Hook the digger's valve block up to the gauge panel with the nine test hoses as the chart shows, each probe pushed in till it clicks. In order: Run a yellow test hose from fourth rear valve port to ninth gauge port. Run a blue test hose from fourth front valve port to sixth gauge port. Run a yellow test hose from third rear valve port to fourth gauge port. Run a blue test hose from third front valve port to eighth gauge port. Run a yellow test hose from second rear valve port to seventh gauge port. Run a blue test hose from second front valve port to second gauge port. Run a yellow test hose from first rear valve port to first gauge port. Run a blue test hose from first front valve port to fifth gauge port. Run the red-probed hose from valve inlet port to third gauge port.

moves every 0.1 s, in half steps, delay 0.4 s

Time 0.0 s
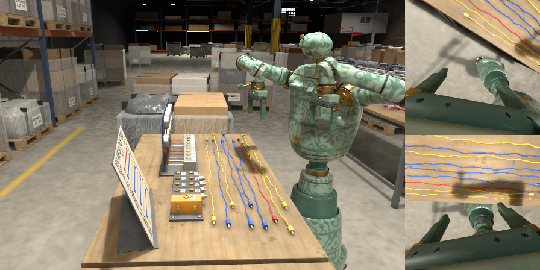C517 R567592626500600500469500595110e560533698 L618584548500600499468500595110e684548523

hold
B501503497
B503512490
L500500498 B507524480
R501500494 L501502494 B510535471
B513544464
B516551458
B517554455
B517555454
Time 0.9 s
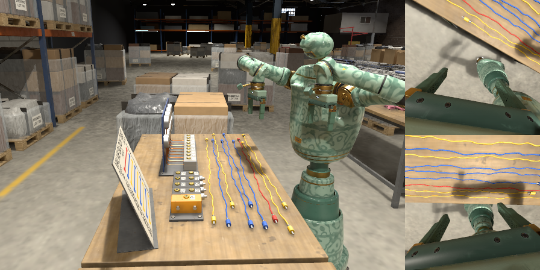C517 R566592622500600500474500597110e562533694 L613584542500600499473501596110e677548513

B516552457
B515547461
B512540467
B509530475
B505518484
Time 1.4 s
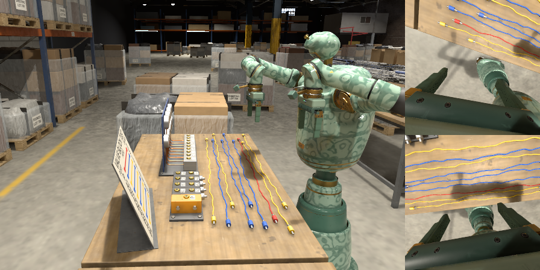C517 R560592609500600500489500599110e568533681 L594584522500600500489500599110e652548485

hold
hold
hold
hold
R500500498
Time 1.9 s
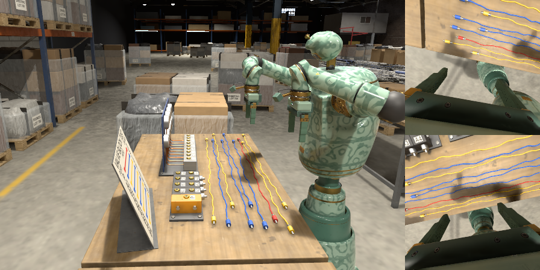C517 R556592603500600500497500600110e570533675 L583584514500600500497500600110e639548472

hold
hold
hold
hold
hold
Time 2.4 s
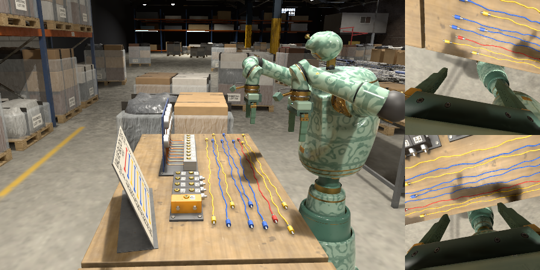C517 R557592603500600500497500600110e570533675 L583584514500600500496500600110e639548472

hold
R504500497498500498500
R506502491493500497500
R507504482491500496500e500500502
R510506476486500492500
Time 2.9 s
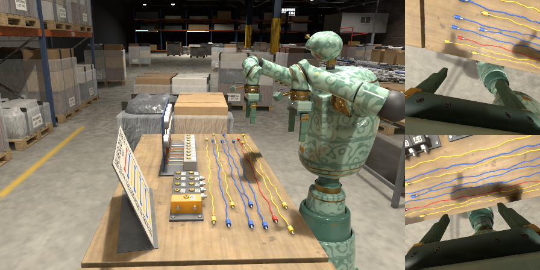C517 R557592604500600500497500600110e570533675 L583584514500600500496500600110e639548472

R515504471482502491500e498504502
R517504464477502488500e497510505
R518502458475504487500e499506504
R521500451470506483500e496512503
R521494443466510482500e496516509
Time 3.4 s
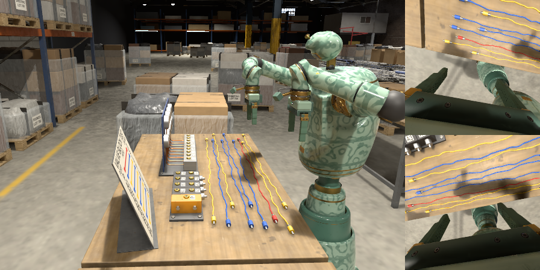C517 R559593598505599490498510599110e569535675 L583584514500600500496500600110e639548472

R523488438461512479500e495516507 Le502496500
R522482435459516476500e493520507
R517474429456520474500e494520509
R510464427453526470500e495520507
R500454429453530466500e495522507
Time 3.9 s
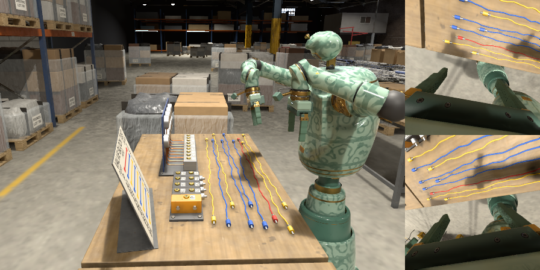C517 R564592585517591463508537593110e569537676 L583584514500600499496501600110e639548472

R489444433450536465500e496522511
R474440438450542463500e496524513
R455438446450548461500e496526513
R435438458451554459500e496528511
R415444472455560456500e496530513
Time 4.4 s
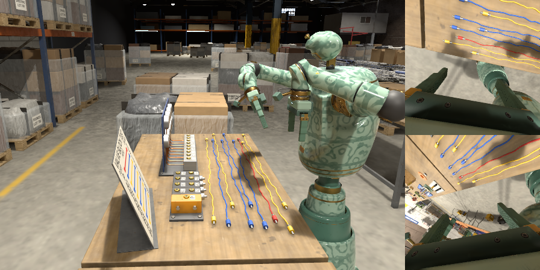C517 R565582566524562425541563565110e568542678 L584584514500600499496500600110e639548472

R398454489456564454500e496532511
R385466508458568453500e498528511
R375486529463572454500e498530513
R369506550469574455500e500526510
R369532571475576454500e500528512
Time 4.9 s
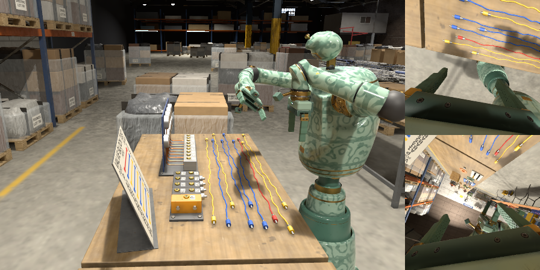C517 R546568557495520402583555507110e567549680 L584584514500600500497500600110e639549472

R377548589479578455500e500528510
R394570604485580456500
R409584618492580459500
R428594630498578460500e502526510
R438602653497582454500e502520512
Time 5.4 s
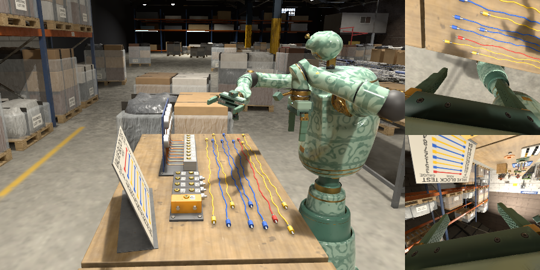C517 R514571571439508421579512440110e567556683 L584584514500600500497500600110e639548472

R440602683488590447500e504514520
R450596701477596447500e508508529
R469588704472598452500e508504531
R495578695475596458500e508502529
R519570678478590461500e508504529
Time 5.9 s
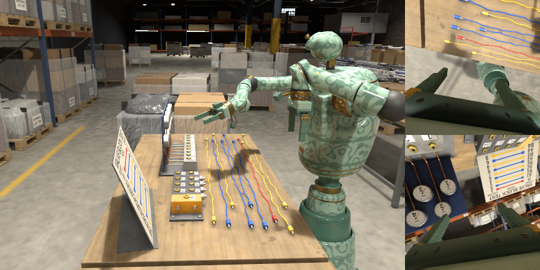C517 R494596608410537478517485403110e567562687 L584584514500600500496500600110e639549472

R534558661481586467500e510502529
R546550642486580470500e509502525
R555540624489574474500
R558532607491568475500
R557524593494562479500
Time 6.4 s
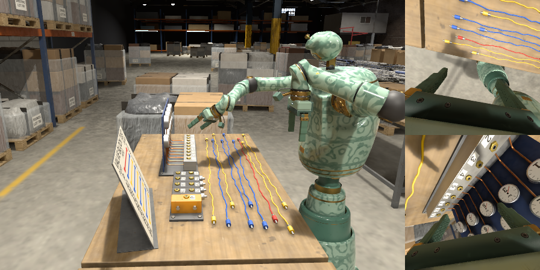C517 R494616656435569533435473429110e570563696 L583584514500600500496500600110e639548472

R554516577496554480500
R550512566497546484500
R545508552497540486500e507504515
R539506543500534488500e507506513
R531504533500528490500e506504509
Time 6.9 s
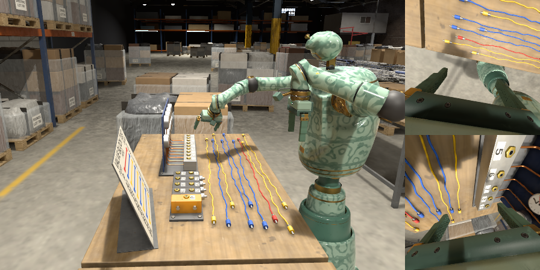C517 R508624682477582553403486480110e572563702 L583584514500600500496500600110e639548472

R523500526500520492500
R518500517499514494500
R513500512499510496500
hold
hold
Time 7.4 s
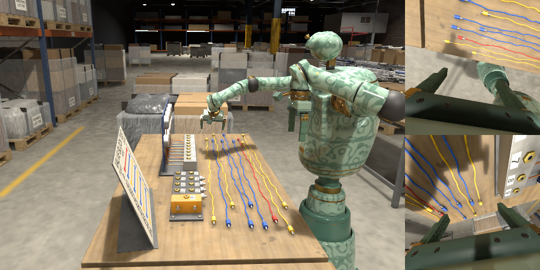C517 R518626693501584555400496508110e574564705 L583584514500600500496500600110e639549472

hold
R499498504500500500460 L487500496498508498460
R498498509500500500460 L472500493495516497460
R494500513500498500460 L457498490493526495460e461474510
R493500516500498500460 L447498488491532496463e450476514
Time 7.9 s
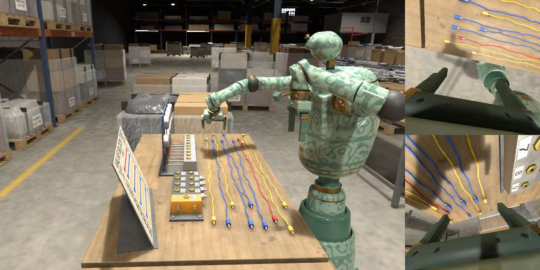C517 R519626694505584555401498512110e574563706 L583584514500600500496500600110e639548472

R492500520502498500466 L438500486489536494500
R492500522 L434500484489536494500
R492500522 L432500485489536494500
R492498520500498500500 L433500483489536494500
R492498520 L431498483489536496500
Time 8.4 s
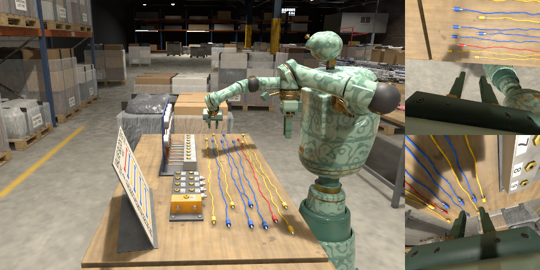C517 R518626698504583555401498511024e574564706 L572584511504600492520507598033e628541475

R492500520500498500500 L431498483489536496500
R492500522 L431498483489538496500
R492498522502498500500 L431500483489538494500
R492500520 L433508483489536494500
R492502520 L433518483487536496500
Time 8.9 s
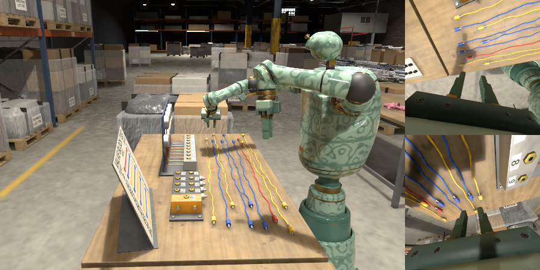C517 R515626703504583555400498510024e575565708 L554584507506598481551514585033e613536482

R491506518500498500500 L440530483487536496500
R494508520 L446540484489536496500
R495512515500498500500 L453548487489536496500
R495514515 L457554488489538496500
R494516513502498500500 L463558489487538496500
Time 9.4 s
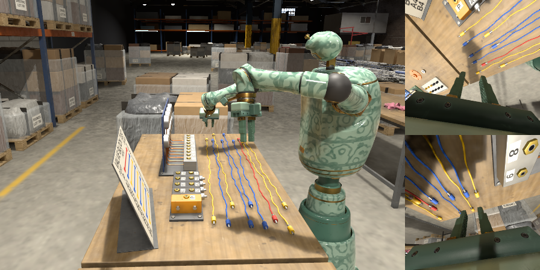C517 R513626709504583556400499508024e575566708 L536588503504595469577517562033e600539490

R496516511 L467560490487536496500
R496518509500498500500 L474560491489536496500
R498520509500498500500 L476562490489536494500
R498520509 L478564492489538494500
R497520507500498500500 L478566494489538496500
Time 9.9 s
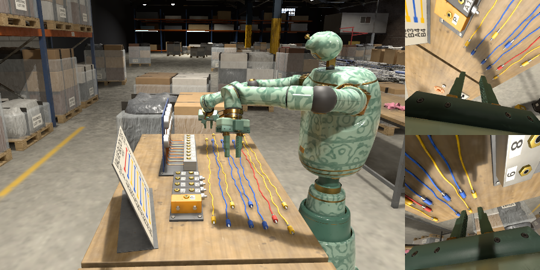C517 R511630712503582557400499507024e575569707 L525603500497591460593517532033e593550493

R499520506 L480566494489536496500
R499520504500498500500 L483564495489536496500
R499518504502498500500 L485564497489536496500
R499520504 L487566496489536494500
R501520504500498500500 L489562496489536494500e499524504
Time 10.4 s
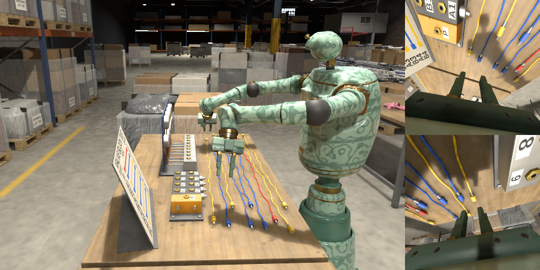C517 R510636714503582557400499506024e575572706 L519620499489588453599512498033e591560495

R499518504500498500500 L489554498489536496500
R500514502 L492544500491532496500
R500510502 L494538499491528496500
R500508502500498500500 L496528499493520497500
R500506500 L498520500498512498500
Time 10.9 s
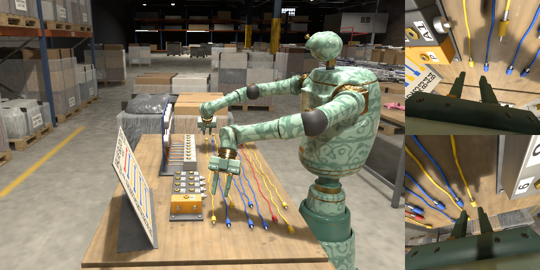C517 R510641716502582557400500504024e575575704 L515636498478584450594504465033e590568496

L500508500
hold
hold
hold
hold
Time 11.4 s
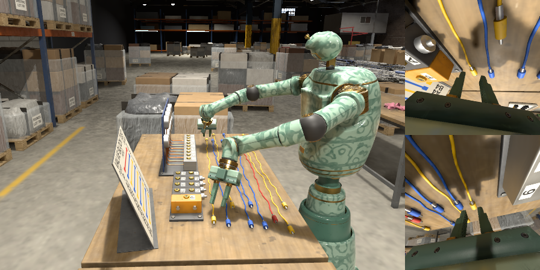C517 R510644716502582557400500503024e575576704 L514644498472582450587499451033e590571497

hold
R502498502
L502498500
R502498500
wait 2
R501518524500496500500 L491520475500488502500
R499536547500494500500 L481540455498480502500
R499542547502494500500 L482544459498484500500
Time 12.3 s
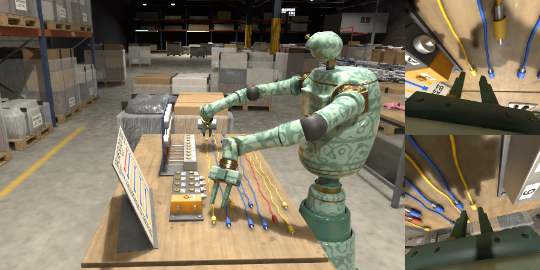C517 R510643716502582557400500503024e575576704 L514643498472582450587500451033e591571497

R500532529 L489532476500494500500
R502522512 L497522486
R503516504 L501518494
R500514502 L500514498
R500510500 L500510500
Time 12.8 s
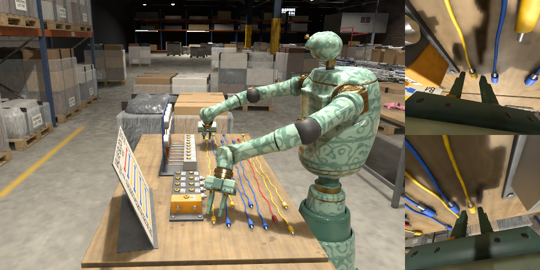C517 R509651724500582558400500500024e576580704 L511651490477582447592500460033e587576502

R500506500
hold
hold
R500504500498500498476 L500510500500500500467
hold
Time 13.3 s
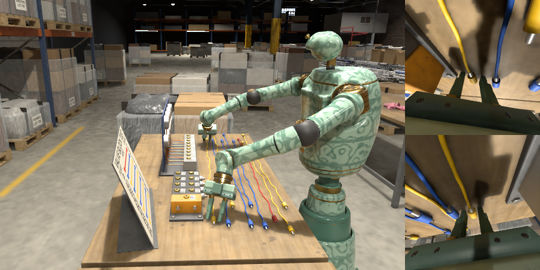C517 R510654724499581558400500499024e576582703 L511653489477581447592500460033e587578503

hold
hold
hold
hold
R501494496496504503500 L499494504507496503500
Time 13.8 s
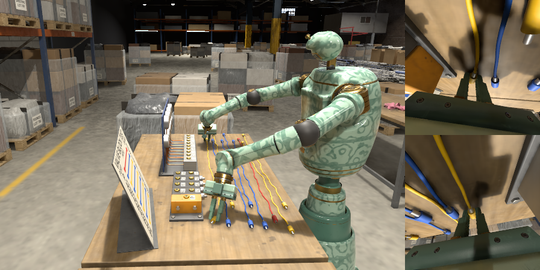C517 R510654724499582558400500499015e576582702 L511653489477581446592499460015e587578503

R501482494491508506500 L500476510513492506500
R500462492484512511500 L503450518520486510500
R504450487476514515500 L509434525525480511500
R503446485473516518500 L508430531529476513500
R501448485472518516500 L505434536529474513500e514462477
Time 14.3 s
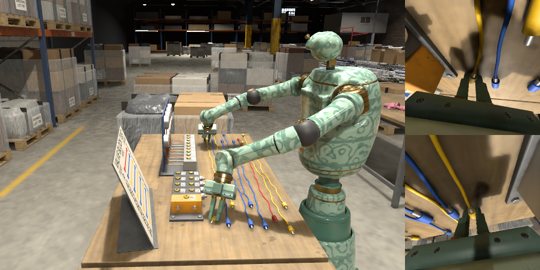C517 R509653724499583555400498502015e577581705 L511652490477583449593503462015e588577501

R501450484474518515500 L502440540529476513500
R501450484475518517500 L501442545531476512500
R503450483475516517500e526470538 L501446549531476512500
R503450483473516518500 L501450555529476513500
R502452481472516516500 L497456558529476513500
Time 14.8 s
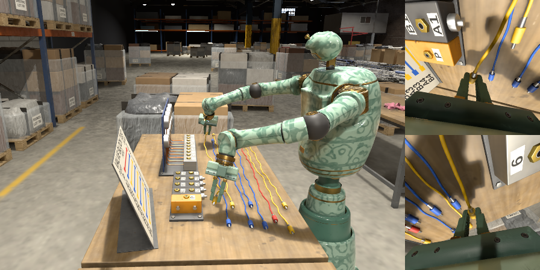C517 R510639720493593536403486518015e582573717 L512636499475591466597521485015e592568494

R500452482474518515500 L496462562529476513500
R500450480475518517500 L494466564529476513500
R502452479475516517500 L492468565529476513500
R500454478473516518500 L490472565531476512500
R493456477473516518500 L489476567531478514500
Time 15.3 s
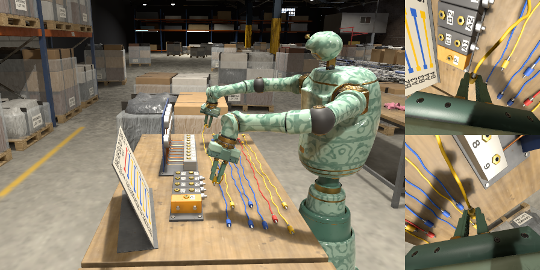C517 R510627715482597516410477537015e589567726 L512624513469594485593533514015e594564492

R481460477474516515500 L484478566529478515500
R473464477474516515500 L480476565529476513500
R464472481475518517500 L476476564529476513500
R458478484475518517500 L472478563529476515500
R455482487475518517500 L464480558529476515500e483502518
